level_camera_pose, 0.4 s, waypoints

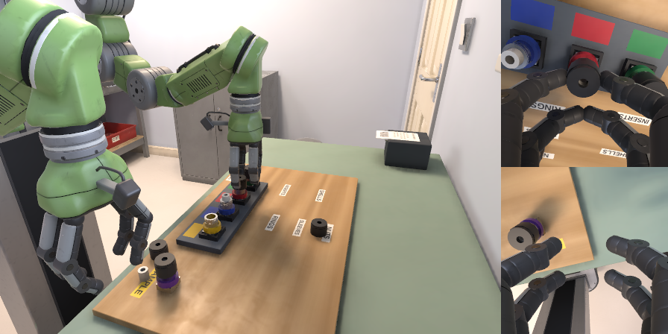R -187 267 314, 0 100 0, -56 0 -83, 40, tips 18 -28 147, 18 28 147, -18 28 147, -18 -28 146. L -14 295 606, 0 100 0, 14 0 99, 25, tips 18 19 146, 18 -22 147, -18 -6 142, -18 5 142. Base. Camera 374, -1 40 91, 100 2 0
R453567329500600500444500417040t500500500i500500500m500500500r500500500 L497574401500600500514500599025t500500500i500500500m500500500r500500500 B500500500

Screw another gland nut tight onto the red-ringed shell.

R453567328500600500444500417040 L494574398500600500586500551010t500483493i500526490m500508497r500493497
